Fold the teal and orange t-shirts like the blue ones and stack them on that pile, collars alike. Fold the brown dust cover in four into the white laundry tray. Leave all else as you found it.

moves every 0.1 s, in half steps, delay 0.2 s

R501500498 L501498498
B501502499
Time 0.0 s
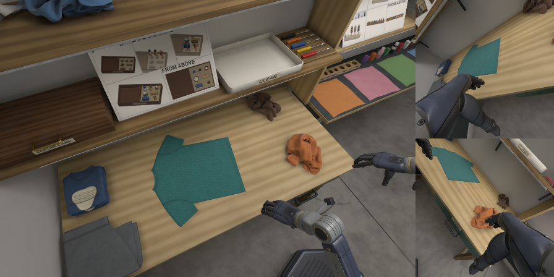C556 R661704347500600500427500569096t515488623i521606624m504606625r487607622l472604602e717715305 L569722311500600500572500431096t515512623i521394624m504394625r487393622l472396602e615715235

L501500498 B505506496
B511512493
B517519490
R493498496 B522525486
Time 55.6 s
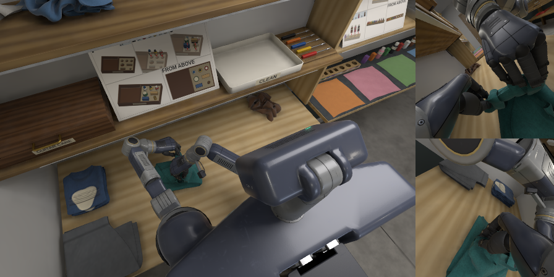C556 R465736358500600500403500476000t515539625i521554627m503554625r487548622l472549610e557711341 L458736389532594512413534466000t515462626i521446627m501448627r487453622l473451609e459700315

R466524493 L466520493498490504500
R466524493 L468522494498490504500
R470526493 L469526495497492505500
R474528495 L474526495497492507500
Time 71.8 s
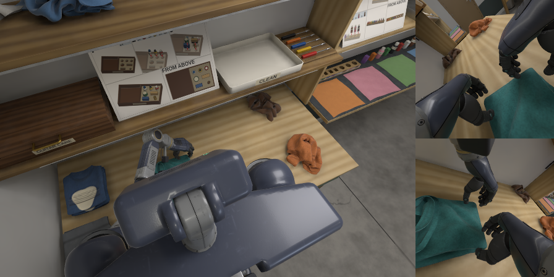C556 R475746362492600503534500594041t515519624i521575625m504575625r487575621l473577609e541718307 L466748392500600500405500470040t515481625i521426626m504425625r488425621l473423609e435700312

R501518507499510497500 L501518498
R500520504498508499500 L501516498
R502520501500506500500 L499518497
R501522498 L499516497
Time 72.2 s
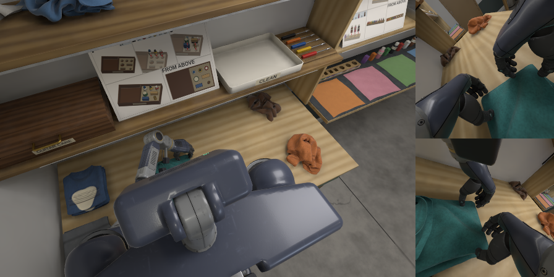C556 R476750365493600503540500592041t515519624i521575625m504575625r487575621l473577609e539718308 L466752392500600500405499469040t515481625i521426626m504425625r488425621l473423609e436699312

R499522497 L501514498
R499518497 L501512498
R501514498 L499508497
R501508498
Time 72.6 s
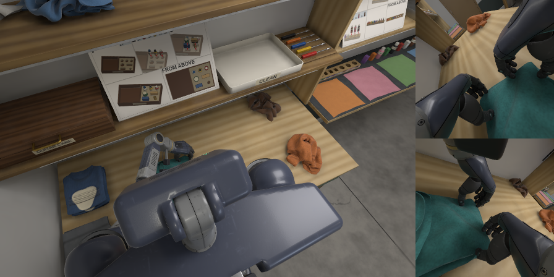C556 R476755365493600503542500591041t515519624i521575625m504575625r487575621l473577609e539718308 L466755392500600500405499469040t515481625i521426626m504425625r488425621l473423609e436699312

Ri500499500
hold
Rm500500501
Lm501501500
L501504498
R499504497 L499506497
R499506497498500499500 Lt499501500
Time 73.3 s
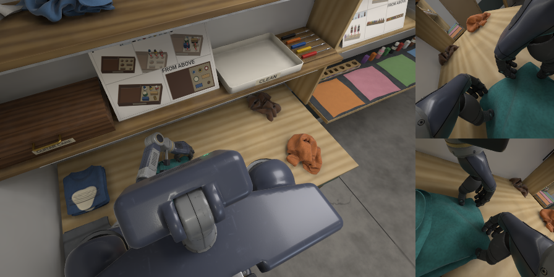C556 R476756365493600504542500591041t515519624i521574625m504575625r487575621l473577609e539718308 L466756393500600500405499469039t515480624i521426626m504426625r488425621l473423609e436699312

Li501500500
Rt500501500 L500506496i501500499
Ri500499501 Lm499500500
hold
L499506497t500501500i500499500
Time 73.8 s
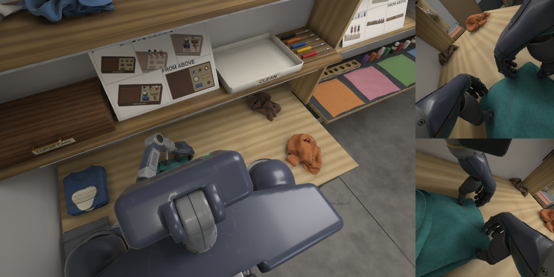C556 R476756365493600503542500591041t515519624i521574625m504575626r487575621l473577609e539718308 L466756392499600500405499469039t515480624i522426625m505426625r488425621l473423609e436699312

Rm500499500 Lm500499500
Lt500502500
hold
Ri500500499 Li499500501
hold
Lt500500501i500499500r500503500l500503500
Lt500494500i500502500m500502500r500505500l500505500
Lt501490498i500505499m500503499l500505500
Rt500502500i500498500m500497500r500498500l500498500 Lt501489498i500506499m500504499r500503500
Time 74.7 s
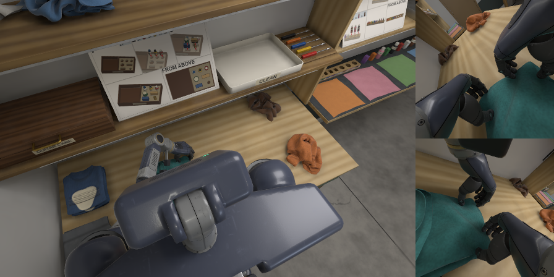C556 R476756365493600503542500591040t515519624i521574625m504574625r487575621l473577609e539718308 L466756393499600500405499469040t515480624i521425625m504426625r488427621l473425609e436699312

R501506498t500505500i500496500m500495500r500495500l500495500 L500506496t502479495i500511498m500506499r500503500l500503500
Rm500495500 L498506495t503470490i499516496m500509498
R502506496t500504500i500496500m500495500r500495500l500495500 L495504496t503470488i499517496m500510498r500503500l500503500
Rt500504500i500496500m500495500r500495500l500495500 L495504496i500514496m501510498r500505500l500505500
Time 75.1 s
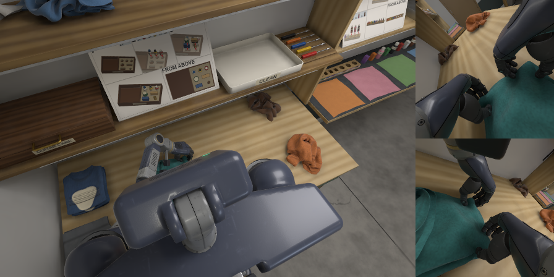C556 R475756366493600503542500591035t515522624i521572625m504571625r487571621l473574609e539718308 L466757392499600500405499469018t516466622i521434624m504431624r488431621l472429609e436699312

Rt500504500i500496500m500495500r500495500l500495500 L495504497t502484492i500515495m501509498r500505500l500505500
Rt500504500i500496500m500495500r500495500l500495500 L495506497t502483492i500517494m500510497r500505500l500505500
Rt500505500i500496500m500494500r500495500l500495500 L494506495t502483492m500510497r500504500l500504500
R500508496t500505500i500496500m500494500r500495500l500495500 L492506494t502482491i499518494m500510497l500503500
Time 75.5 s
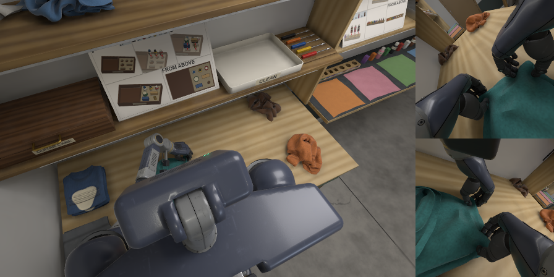C556 R476756366493600504542500591028t515526624i521569625m504567626r487565621l473568609e539718308 L465757392500600500405500469003t517454618i521436624m505436624r488437621l472435609e436699312

Rt500505500i500495500m500494499r500495500l500495500 L491506496m500511497r500502500l500502500
Rt500505500i500495500m500493499r500495500l500495500 L491506496t502481491i498519494r500502500l500502500
Rt500506500i500495500r500495500l500495500 L491508496t502481490m501511496
R501506494t499506500i500494500m500494500r500495500l500495500 L491508496t503480490i499520493m501512496r500502500l500502500
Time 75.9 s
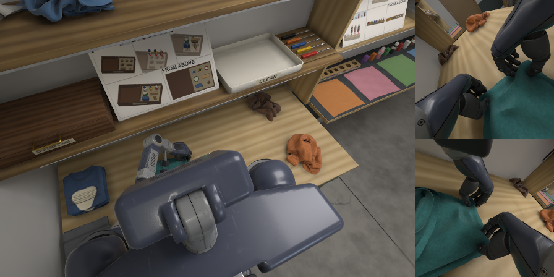C556 R476756366493600504542499591019t515530625i521565625m504563626r487559622l472561609e539718308 L465757392500600500405500469002t517454619i522437625m504437625r488440621l472439609e435700311

Rt499507500i500494500m500494500r500495500l500495500 L491508496r500502500
R500508496t500507499i499493499m500493499r500495500l500495500 L491508496t503479489
Rt500508499i499492499m500498499r500494500l500495500 Li499521492m500512495r500502500l500501500
Rt500509499i499496499r500495500l500495500
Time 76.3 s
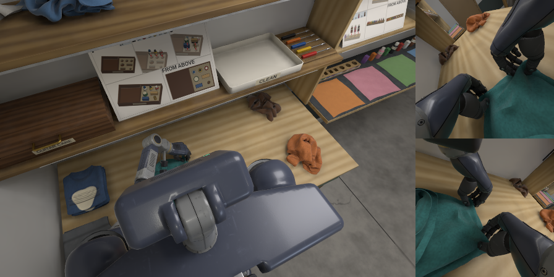C556 R476756366493600504542499591010t515535626i522562626m504559627r487553622l472555609e539718308 L464757392500600500405500469002t517454620i521437625m504437625r488443621l472441609e435700311

Rt500509497i500495498m500496498r500500499l501500500 L495506496m501513495l500501500
Rt502523491i499487495m501491497 Lt502478488
Rt504534483i499479492m501487495
Rt505538479i498477490m501486494 L497508497l501501500
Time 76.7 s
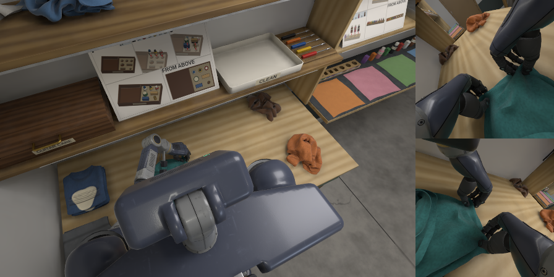C556 R475756366493600504542499591007t515538626i521561626m504559626r487549622l472550609e539718308 L463757391500600500405500469001t517454620i522437625m504438625r488444622l472442609e435700311

hold
Rt504537479
Ri492481492r501499500
R500506496l500499500
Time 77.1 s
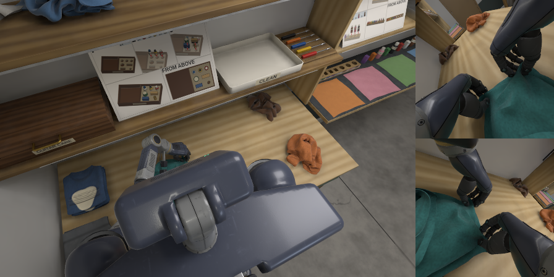C556 R476756366493600504542500591003t518540625i529557625m505558627r487551621l473552609e539718308 L463757391500600500405500469001t517454620i522437625m504438626r488444621l473443609e435700311

Lr500501500
Ri493479491m500485493r500499500
hold
hold
Rr500499500
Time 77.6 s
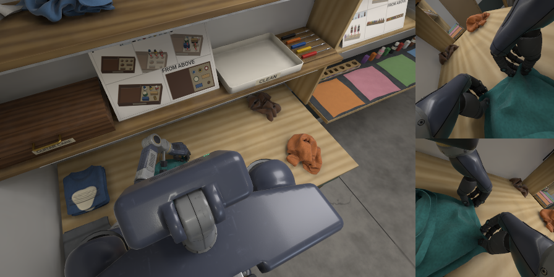C556 R475756366493600504542500591002t517541625i527558626m504558627r488551622l473551609e539718308 L463757392500600500405500469001t517454620i523437625m504438626r488445622l473443609e435700311

Rt502538479
Ri490481492 Lm500513495
Rr500499500 Li497522492
Ri494478490
hold
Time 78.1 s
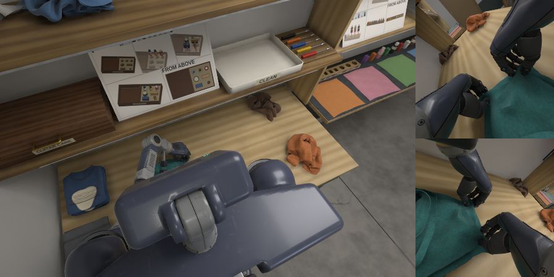C556 R475756366493600504542500591002t516542624i521559626m503557626r487550622l473551609e539718308 L463757392500600500405500469001t517454620i522437625m504438626r488445622l473443609e435700311

Lt503477488m501513495l500501500
hold
Li501522491r500501500
Lt503476487i501523491
R497500497498498499500 L493504497501498498500
